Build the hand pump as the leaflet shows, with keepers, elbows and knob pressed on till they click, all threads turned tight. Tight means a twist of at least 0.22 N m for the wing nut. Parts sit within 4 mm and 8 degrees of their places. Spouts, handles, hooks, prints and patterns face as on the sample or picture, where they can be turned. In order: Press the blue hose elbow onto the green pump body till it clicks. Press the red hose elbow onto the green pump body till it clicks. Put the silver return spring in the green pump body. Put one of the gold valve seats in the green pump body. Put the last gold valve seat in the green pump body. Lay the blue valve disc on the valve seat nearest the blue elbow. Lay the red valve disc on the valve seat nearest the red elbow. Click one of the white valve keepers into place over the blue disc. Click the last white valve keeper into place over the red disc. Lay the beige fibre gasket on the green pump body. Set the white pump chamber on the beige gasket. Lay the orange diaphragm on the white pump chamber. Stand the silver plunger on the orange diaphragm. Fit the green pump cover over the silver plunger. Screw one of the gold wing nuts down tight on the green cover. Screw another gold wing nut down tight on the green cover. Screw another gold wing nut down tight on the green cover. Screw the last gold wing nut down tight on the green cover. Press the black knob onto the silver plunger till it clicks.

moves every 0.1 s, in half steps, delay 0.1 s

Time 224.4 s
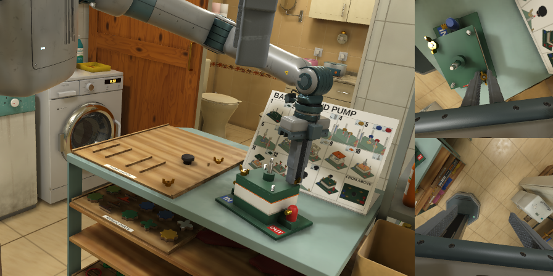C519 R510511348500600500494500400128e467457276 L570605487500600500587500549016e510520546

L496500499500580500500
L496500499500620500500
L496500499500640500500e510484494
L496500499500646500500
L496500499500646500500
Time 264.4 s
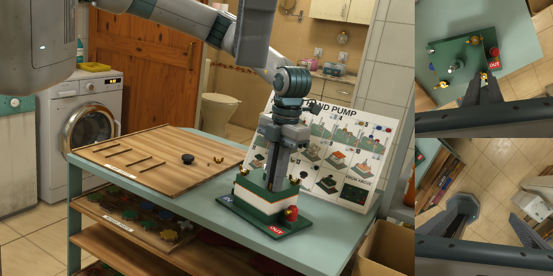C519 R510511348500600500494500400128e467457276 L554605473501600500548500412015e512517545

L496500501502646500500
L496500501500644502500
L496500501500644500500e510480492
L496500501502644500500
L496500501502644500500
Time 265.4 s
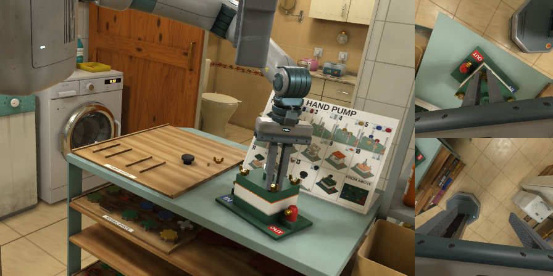C519 R510511348500600500494500400128e467457276 L554605473501600500400501505015e515509544

L498500502502644500500
L498500502502644500500
L498500502502644500500e508484492
L498500502502644500500
L498500502502644500500
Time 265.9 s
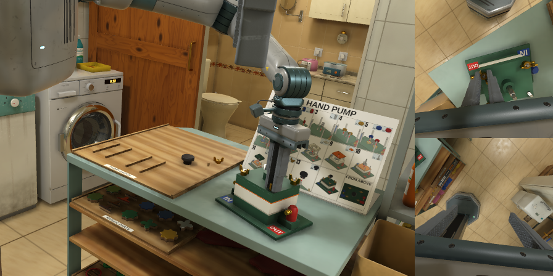C519 R510511348500600500494500400128e467457276 L554605473500600500456500590015e516506543

L498500502502644500500
L498500502502646500500e508484490
L498500502502646500500
L498500502502634500500
L496500501502610500500
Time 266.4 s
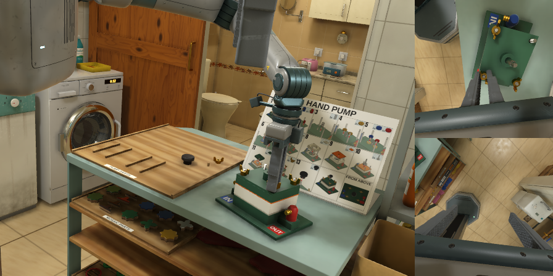C519 R510511348500600500494500400128e467457276 L554605473500600500557500582015e517502542

L496500501500578500500
L496500501500544500500
hold
hold
hold
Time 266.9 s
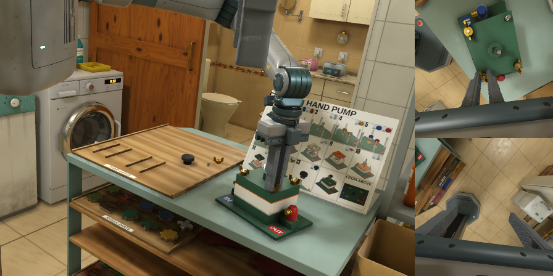C519 R510511348500600500494500400128e467457276 L554605473500600500587500549015e517501542

L496500501500500500529
L496498501500492500500
L498498500500452500500e503502495
L500496500500406500500
L500498500500372500500
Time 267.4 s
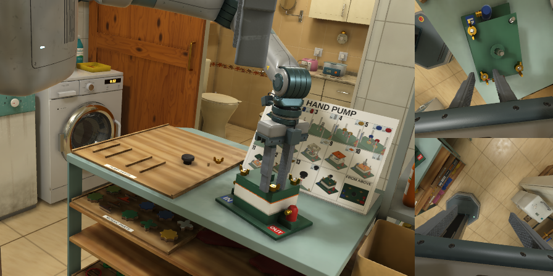C519 R510511348500600500494500400128e467457276 L553605473500600500580500560044e517501542

L500498502500360500500
L500498502500356498500e498514502
L498498502500356498500
L498498502500356500500
L498498502498356500500
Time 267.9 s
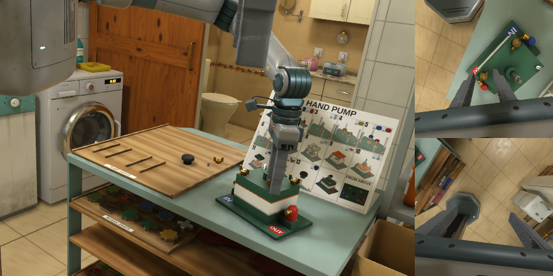C519 R510511348500600500494500400128e467457276 L553605473500600500490500599044e517504542

L498498502500356500500e498514500
L498500500500356500500
L498500500500356500500
L498500502498356498500
L498498502500356498500e495516503
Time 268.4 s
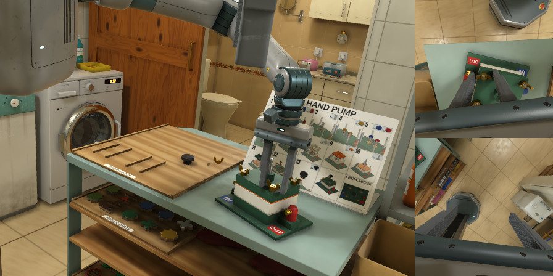C519 R510511348500600500494500400128e467457276 L554605473500600500408500540044e516507543

L496498501500356498500
L498496502500356500500
L498498502498356500500e496518501
L498498502498356500500
L498500502500356498500
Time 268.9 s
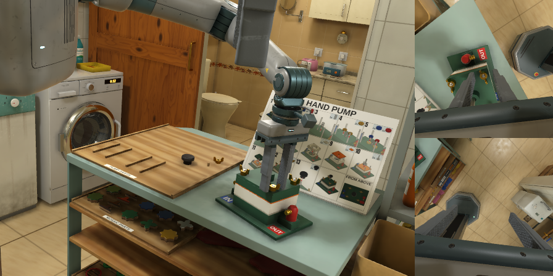C519 R510511348500600500494500400128e467457276 L553605474500600500421500439044e514511544

L498498500500356500500
L498500500500356500500e496520499
L498498500500356500500
L498498502500356498500
L498498502500356498500e496518499
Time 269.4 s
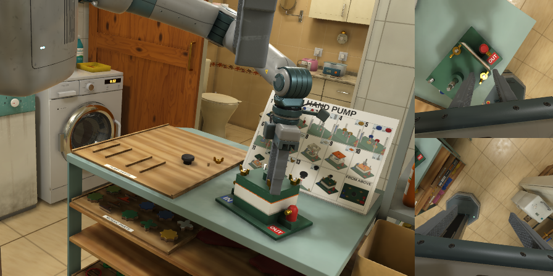C519 R510511348500600500494500400128e467457276 L553605473500600500514500401044e513515545

L498498500500356498500
L498498500500356500500
L496500499500356500500
L498498500498358500500e494520499
L498500502500374500500
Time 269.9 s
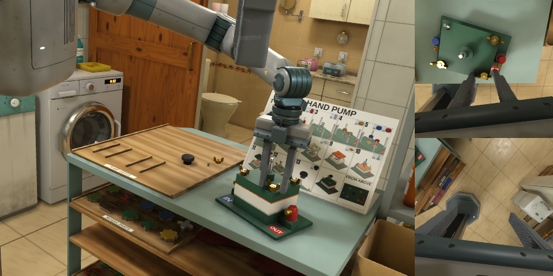C519 R510511348500600500494500400128e467457276 L553605473500600500593500464044e511519545

L500498502500398500500
L498498502500432500500
L498498502500464500460
L498498500500488498460
L498498500500498500460
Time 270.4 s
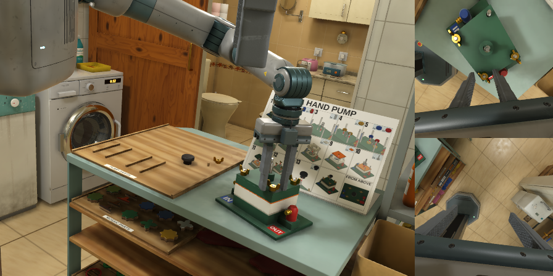C519 R510511348500600500494500400128e467457276 L553605473500600500597500523029e510522545

L499498496498502500482
hold
L497498495500534500500
L497500495500580500500
L497500493500622500500e512478494
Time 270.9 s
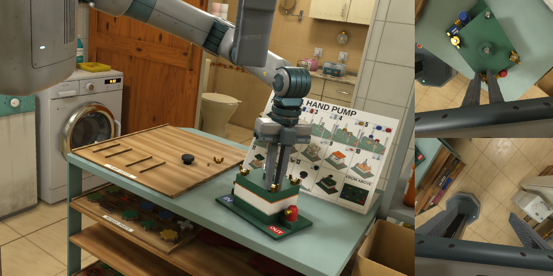C519 R510511348500600500494500400128e467457276 L553605474500600500599500515015e510522546

L497500493500640500500
L495500493500646500500
L493500494500648500500
L493500494500648500500
L491500496502648500500e512478492
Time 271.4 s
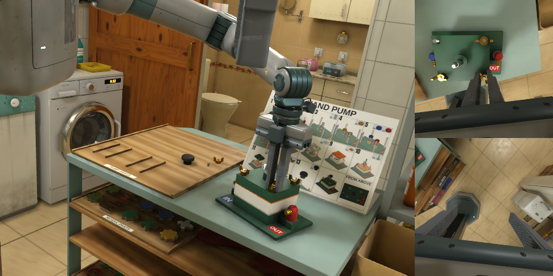C519 R510511348500600500494500400128e467457276 L554605474501600500566500424015e512518546

L491500496502646500500e512478490
L490500498502646500500e512478490
L490500500502646500500e510482492
L489500502502648500500e510482492
L489500502502648500500e507482495
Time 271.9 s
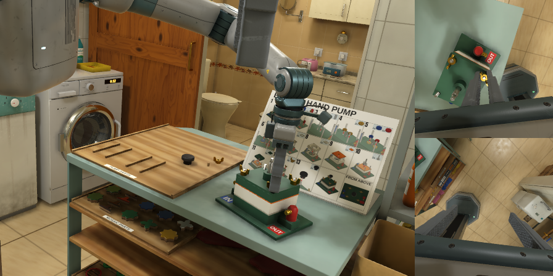C519 R510511348500600500494500400128e467457276 L554605473500600500466500406015e513513545

L489500504502648500500e508484494
L491500504502646500500e508484494
L492500506502646500500e508484494
L492500506502646498500e508482494
L494500509502646498500
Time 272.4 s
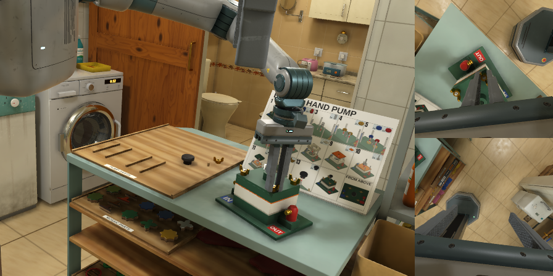C519 R510511347500600500494500400128e467457276 L554605473500600500401500484015e515509544

L496500509502646498500
L498500508500646500500
L498500508500646500500
L500500508500646498500e508482492
L501500506500646498500
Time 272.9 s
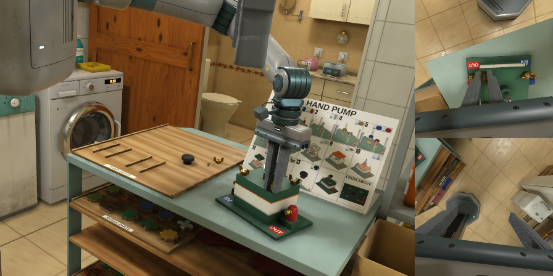C519 R510511348500600500494500400128e467457276 L553605473500600500437500578015e516506543

L503500505500646498500
L503500505500646498500
L503500503500646498500
L504500501500646500500
L502500500500636500500e508484490
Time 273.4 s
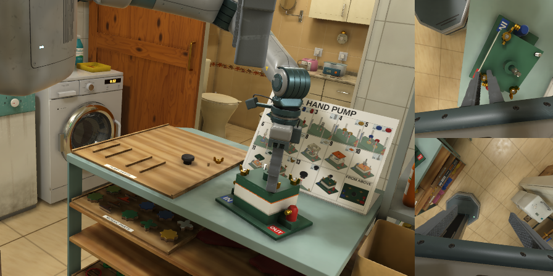C519 R510511348500600500494500400128e467457276 L553606474500600500537500593015e517503542

L502500498500614500500
L503500497500582500500
L501500496500546500500
hold
hold
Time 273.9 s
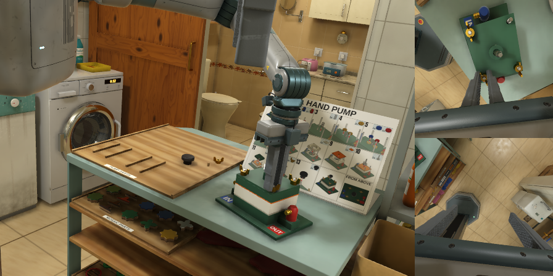C519 R510511348500600500494500400128e467457276 L553606474500600500586500551015e517501542

hold
L498498500500500500500
hold
hold
hold
L498498500
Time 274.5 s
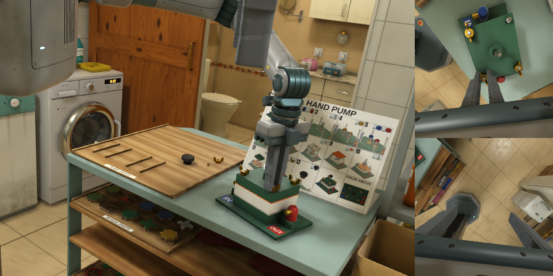C519 R510511348500600500494500400128e467457276 L553606474500600500586500550015e517501542

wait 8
L498498498500500500529
L499498496500492500500
L499498496500452500500
L498498500500408500500
L498498502500372498500
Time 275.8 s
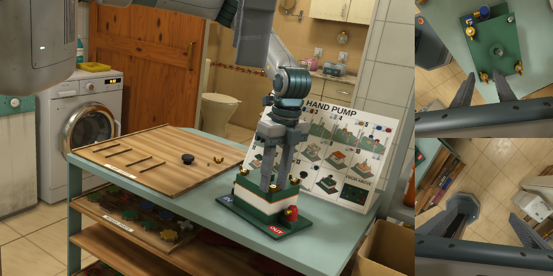C519 R510511348500600500494500400128e467457276 L553605474500600500583500556044e518501542

L498500502500360498500e498514502
L498498502500356500500
L498498502500356500500
L498498502498356500500
L498500500498356498500e498516500
